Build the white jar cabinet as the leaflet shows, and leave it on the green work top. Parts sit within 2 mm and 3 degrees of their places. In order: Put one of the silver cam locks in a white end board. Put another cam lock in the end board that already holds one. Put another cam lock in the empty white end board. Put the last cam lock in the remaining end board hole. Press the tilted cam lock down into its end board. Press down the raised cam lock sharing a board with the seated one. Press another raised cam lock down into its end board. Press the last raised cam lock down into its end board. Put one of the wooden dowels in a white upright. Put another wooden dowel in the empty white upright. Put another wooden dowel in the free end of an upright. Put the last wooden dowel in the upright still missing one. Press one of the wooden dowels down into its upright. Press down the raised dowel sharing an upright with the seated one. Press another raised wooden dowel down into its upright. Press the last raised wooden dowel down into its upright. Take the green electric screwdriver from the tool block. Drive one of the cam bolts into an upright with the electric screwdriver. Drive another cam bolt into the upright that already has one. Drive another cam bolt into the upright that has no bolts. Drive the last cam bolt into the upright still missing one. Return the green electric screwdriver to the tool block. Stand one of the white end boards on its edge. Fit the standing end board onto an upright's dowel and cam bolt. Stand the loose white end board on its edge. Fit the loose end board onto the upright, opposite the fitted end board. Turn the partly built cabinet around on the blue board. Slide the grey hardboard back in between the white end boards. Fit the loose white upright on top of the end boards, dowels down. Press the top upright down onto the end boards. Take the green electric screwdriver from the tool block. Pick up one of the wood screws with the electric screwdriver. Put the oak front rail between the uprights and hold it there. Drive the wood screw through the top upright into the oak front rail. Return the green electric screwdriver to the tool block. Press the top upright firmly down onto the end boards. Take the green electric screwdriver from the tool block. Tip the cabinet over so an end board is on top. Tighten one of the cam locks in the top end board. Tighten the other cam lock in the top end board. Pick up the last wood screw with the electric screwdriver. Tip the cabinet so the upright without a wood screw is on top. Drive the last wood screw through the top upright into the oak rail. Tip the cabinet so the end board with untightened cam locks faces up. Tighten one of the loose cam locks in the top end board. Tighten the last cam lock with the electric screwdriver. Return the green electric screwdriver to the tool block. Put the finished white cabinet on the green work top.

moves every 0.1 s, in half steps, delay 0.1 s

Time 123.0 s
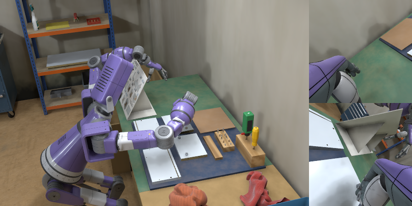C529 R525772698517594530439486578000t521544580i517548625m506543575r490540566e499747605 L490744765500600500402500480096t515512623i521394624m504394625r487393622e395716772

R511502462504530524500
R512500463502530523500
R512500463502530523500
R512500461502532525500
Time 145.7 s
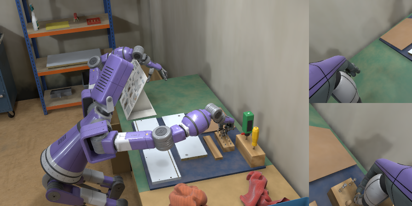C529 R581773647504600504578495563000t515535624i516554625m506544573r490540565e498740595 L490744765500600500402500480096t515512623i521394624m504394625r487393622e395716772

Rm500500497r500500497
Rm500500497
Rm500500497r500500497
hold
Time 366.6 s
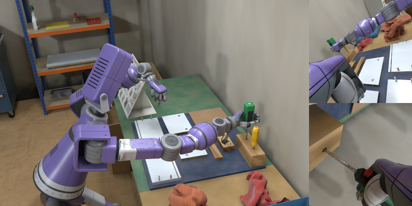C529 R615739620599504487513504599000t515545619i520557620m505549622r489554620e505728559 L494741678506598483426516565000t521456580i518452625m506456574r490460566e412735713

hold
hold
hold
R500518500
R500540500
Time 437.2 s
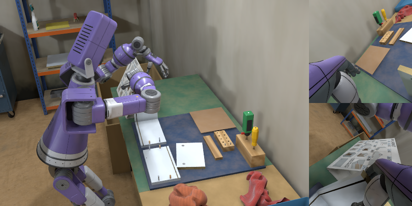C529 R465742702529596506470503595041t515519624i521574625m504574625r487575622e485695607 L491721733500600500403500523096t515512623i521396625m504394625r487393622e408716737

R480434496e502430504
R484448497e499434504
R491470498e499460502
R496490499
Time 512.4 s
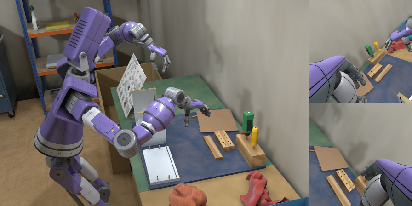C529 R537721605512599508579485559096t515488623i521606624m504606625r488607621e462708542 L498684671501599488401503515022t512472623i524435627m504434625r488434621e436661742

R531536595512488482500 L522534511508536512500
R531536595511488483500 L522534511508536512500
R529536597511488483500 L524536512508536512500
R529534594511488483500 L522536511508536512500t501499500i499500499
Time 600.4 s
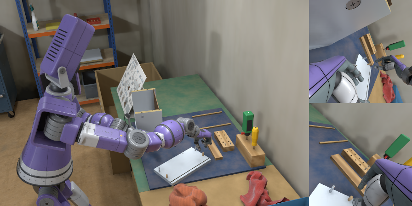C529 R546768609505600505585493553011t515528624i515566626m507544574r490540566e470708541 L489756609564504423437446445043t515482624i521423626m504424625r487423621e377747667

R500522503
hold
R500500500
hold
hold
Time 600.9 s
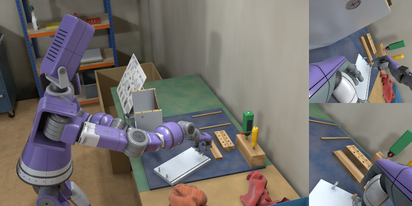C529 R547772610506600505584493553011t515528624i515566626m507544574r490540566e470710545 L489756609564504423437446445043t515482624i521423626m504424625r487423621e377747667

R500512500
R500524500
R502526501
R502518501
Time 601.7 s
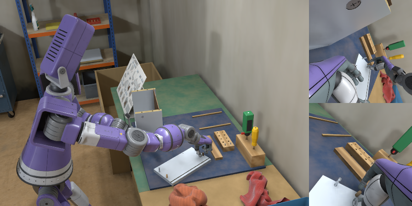C529 R547777610505600505584493553011t515529624i515566626m507544574r490540566e468711549 L488756609564504423437446445043t515482624i521423626m504424625r487423621e377747667

Rt500503500i500495500
Ri500495500
Rt500503500i501494500
Rt500503500i501494500
Rt500503500i501494500
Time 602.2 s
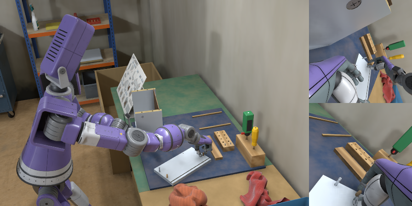C529 R547777610505600505584493553007t515531624i515561626m507544574r490540566e468711549 L488756609564504423437446445043t515482624i521423626m504424625r487423621e377747667

Rt500503501i501494500
Rt500504500i500499499
Rt500504500
Rt500506500
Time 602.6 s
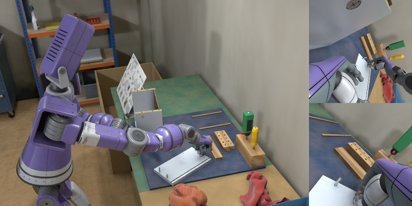C529 R547777610506600505584493553002t515533625i516557627m507544574r490540566e468711549 L488756609564504423437446445043t515482624i521423626m504424625r487423621e377747667

Rt500505500
Rt500505500
hold
Rt500507498i501493498r500500499
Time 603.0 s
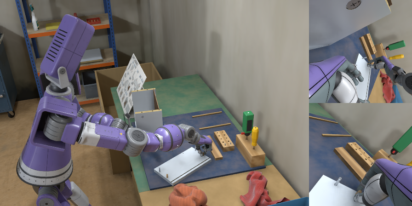C529 R547777610505600505584493553000t515538625i516559626m507544574r490540566e468711549 L488756609564504423437446445043t515482624i521423626m504424625r487423621e377747667

Rt501513495i502486495m500500497r500500497
Rt502517493i503482493
Rm500500497r500500497
Ri503482493m500500497r500500497
Rm500500497
Rm500500497r500500497
hold
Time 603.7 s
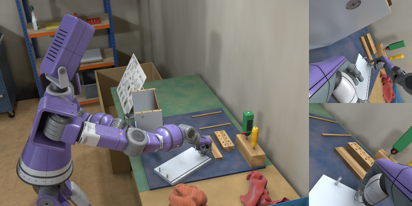C529 R547777610506600505584493553000t515540624i516557625m507544569r490540561e468711549 L489756609564504423437446445043t515482624i521423626m504424625r487423621e377747667

Rm500500497r500501497
hold
R498500499
R497490497503500497500m500500497r500501498
R495478496506500492500
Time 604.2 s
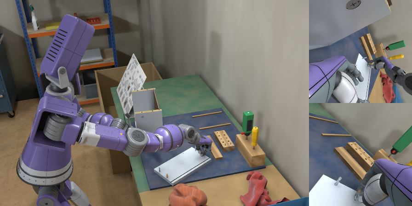C529 R547777610505600505585493553000t515539624i516557625m507544566r490541558e468711548 L488756609564504423437446445043t515482624i521423626m504424625r487423621e377747667

R495468496509500489500
R494466495510500488500
R492462494511500486500
R489456491513500485500
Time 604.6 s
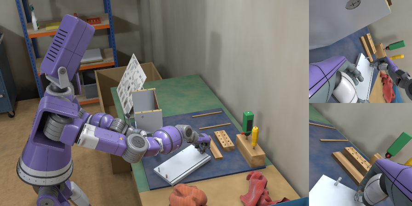C529 R546772609512599510584484552000t515539624i516556625m507544563r490542556e469713539 L489756609564504423437446445043t515482624i521423626m504424625r487423621e377747667

R485448487515498482500
R480444486517498480500
R479444485519498480500
R477444484521500478500
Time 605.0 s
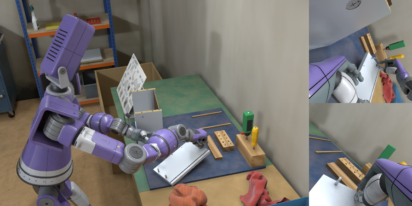C529 R544761607525595520580468550000t515539624i516556625m507544563r490542556e466716526 L489756609564504423437446445043t515482624i521423626m504424625r487423621e377747667

R474446481518500478500
R473446480518498478500
R471450479519498477500e467522452
R469452477519498477500e462526455
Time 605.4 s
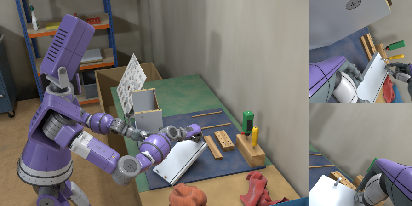C529 R539749604539586533574449545000t515539624i516556625m507544563r490542556e460721514 L489756609564504423437446445043t515482624i521423626m504424625r487423621e377747667

R467454478518498478500
R465456473521498478500
R463460472521498478500
R463462469519498477500
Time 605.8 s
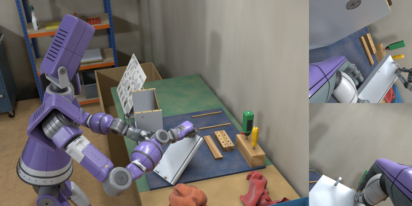C529 R533739599552573544563432538000t515539624i516556625m507544563r490542556e451727506 L489756609564504423437446445043t515482624i521423626m504424625r487423621e377747667

R460464470519498477500
R460468470519498480500
R463474472518498481500
R472480477514500483500
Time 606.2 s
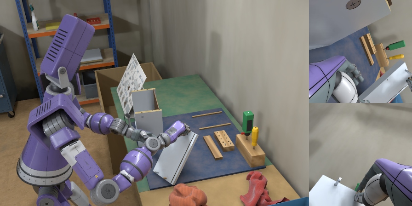C529 R525731593561557554551419528000t515538624i516556625m507544563r490542556e438736501 L489756609564504423437446445043t515482624i521423626m504424625r487423621e377747667

R485488487508500491500
hold
Rt503518493i503485494m500501499r500501500
R500500500
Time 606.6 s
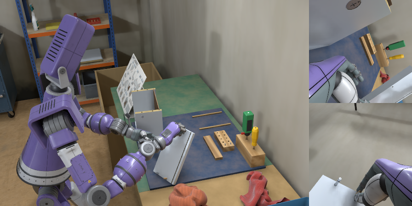C529 R521727590565549558545414523000t515538624i516555625m507544563r490542556e431740501 L489756609564504423437446445043t515482624i521423626m504424625r487423621e377747667

hold
L501500498
L513502485500498500500
L524502471
L532502462501498498500
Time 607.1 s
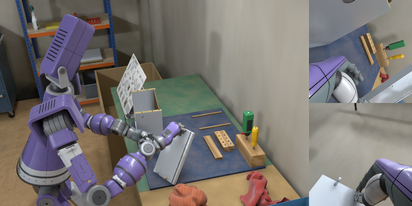C529 R521727590565549558545414523000t516539624i517556625m507545562r490543556e431740501 L490757607565504424437446444043t515482624i521423626m504424625r487423621e378748666

L534502458
L538502454e541514456
L541502451e547510456
L542504452e545508455
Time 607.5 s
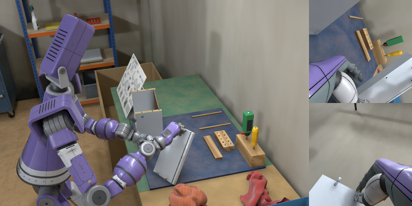C529 R521727590565549558545414523000t516539624i517556625m507545562r490543556e431740501 L498757598565504424437447443043t515482624i521423626m504424625r487423621e385751657

L541502454e541506454
L532502462e533504463
L522500474
L510502488
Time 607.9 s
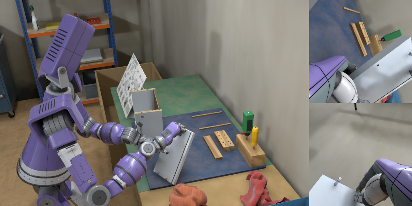C529 R521728590565549558545414523000t516539624i517556625m507545562r490543556e431740502 L506758589565504424437446444043t515482624i521423626m504424625r487423621e394752648

L503500497
hold
Lt500497500i500504500m500504500r500503500
Lt500495500i500506500m500505500r500505500
Lm500505500
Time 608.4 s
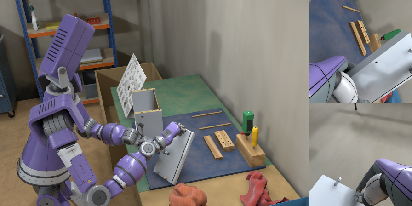C529 R521728590565549558545414523000t516539624i517556625m507545562r490543556e431740501 L507758588565504424437446443043t515482624i521424626m504424625r487423621e395753646

Lt500496500i500506500m500505500r500505500
Lt500496500i500506500m500505500r500505500
Li500506500m500505500r500505500
Lt500496500i500506500m500505500r500505500
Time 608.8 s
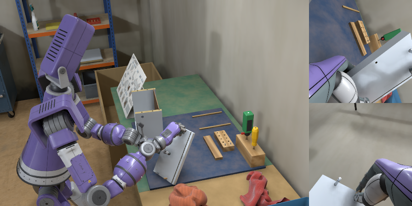C529 R521728590565549558545414523000t516539624i517556625m507545562r490543556e431740501 L506758588565504424437446443031t515477624i521431626m504430625r487429621e395753646

Lt500496500i500506500m500505500r500505500
Lt500496500i500506500m500505500r500505500
Lt500496500i500506500m500505500r500505500
Lt500496500i500501500m500505500r500505500
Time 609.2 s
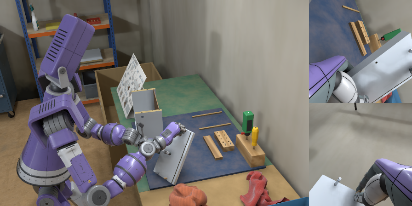C529 R521728590565549558545414523000t516539624i517556625m507545562r490543556e431740501 L506758588565504424437446443019t515472624i521439626m504437626r487436622e395753646

Lt500496500m500506500r500505500
Lt500495500m500501499r500505500
Lt501490497i499509497m500504498r500507500
Lt503470487i499520492m500510494r501505498
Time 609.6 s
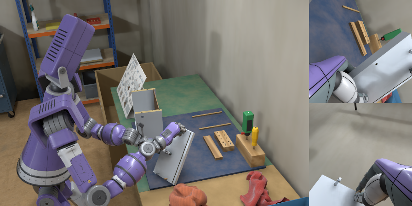C529 R521728590565549558545414523000t516539624i517556625m507545562r490543556e431740501 L507758588565504424437446443014t515469625i521440626m504441626r487441622e395753646

Lt506455474i498528486m501516492r501509496
Lt507452470i498529485m501516492r502510496
Li497530484m501516492r501509496
Rt503518493
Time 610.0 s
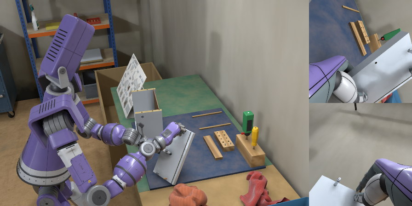C529 R521728590565549558545414523000t516539624i517556625m507545562r490543556e431740501 L507758588565504424437447443009t516467624i522442625m505442625r487442622e395753646

Li498530484
hold
R500500500t502513496i501489496
Rt500504499i500497499
Rt500499500i500501500
Rt500499500i500501500
Rt500499500i500502500
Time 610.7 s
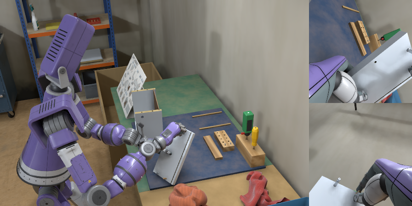C529 R521728590565549558545414523000t516537625i517557625m507545562r490543556e431740502 L506758588565504424437447443009t516466624i521442625m504442625r487442622e395753646

Rt500498500i500502500
Rt500493500i499507500m500499503r500499503 Li498532483
Rt500491500i499508500m500499504r500499505
Ri498506500m500498506r500499505
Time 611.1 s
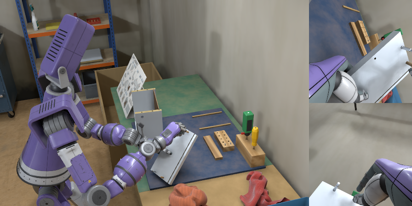C529 R521727590565549558545414523003t516534625i517560625m507545563r490543557e431740502 L506758588565504424437446443008t518465624i521441626m504443625r487445621e395753646

Ri499503500m500500503r500499505 Lt504455471i498533482r501505498
Rt499499500i499501500m500498505r500499505
Rr500499504
R495498496m500499504
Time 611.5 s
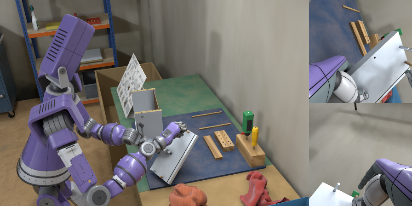C529 R521728590565549558545414523012t516527625i515566625m507543568r490541563e431740502 L506758588565504424437446443008t518465623i521441626m504443625r487446621e395753646

R483488486r500499501 Lt502455472m500515493
R469478474m499501502
R464472468
R468476473m500501502
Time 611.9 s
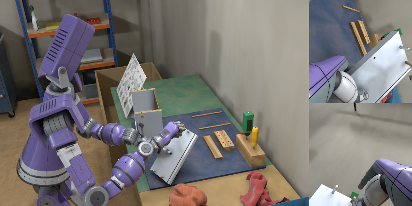C529 R518725587565549558545414523012t515527625i515566625m507542572r490540566e429739498 L507758588565504424437446443008t518465623i521441626m501444625r488446621e395753646

R482486485
Rm500501501
hold
hold
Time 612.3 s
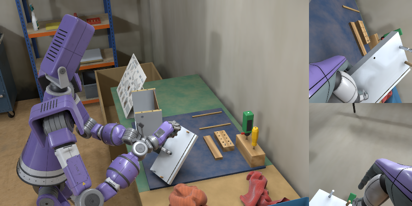C529 R514722584565549558545414523012t515527625i515566625m507543574r490540566e426737493 L506758588565504424437446443008t518465624i521441626m501444625r487446621e395753646

R501498480493500505500 L499472502508496496500t501455471i498534481
R500496459488500511500 L497448503518494494500
R503494440483498517500 L495432506526492490500e511498499
R504498433481498523500 L494432511531492487500t502455472m504515492e514496501
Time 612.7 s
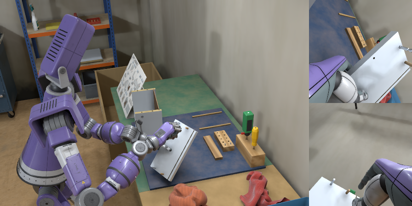C529 R514722578562555555549417528012t515527625i515566625m506544574r490540566e428732487 L506751589567508427438453437008t517465623i520441626m501444625r487446621e395753645

R504496439482498522500 L493428515536490485500e514496501
R500496453484500516500 L492430516534490487500e517496498
R500498474491500508500 L492434516534490487500e518496500
L493432515534490487500e528490510
